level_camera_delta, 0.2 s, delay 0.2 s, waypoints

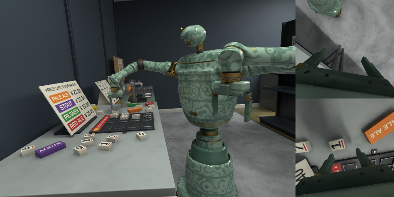R -262 276 1262, 1 100 0, 100 -1 3, 68. L 290 186 587, -1 100 0, 55 1 -83, 110. Base. Camera 1188, -1 18 98, 100 7 0

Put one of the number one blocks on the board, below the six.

R479513523501500501500 L500500500500500499500 B500500500
